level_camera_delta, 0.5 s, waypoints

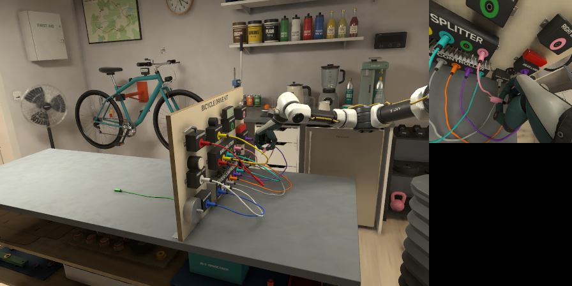R 191 408 1204, 2 99 -11, -75 9 66, 2, tips 18 34 106, 19 56 108, 7 45 63, -10 43 56, -22 41 51. Base. Camera 560, -2 29 96, 100 5 0

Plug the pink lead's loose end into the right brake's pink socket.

R487463527517559532498t502505498i500495498m500499500r499500500l501499501 B500500500
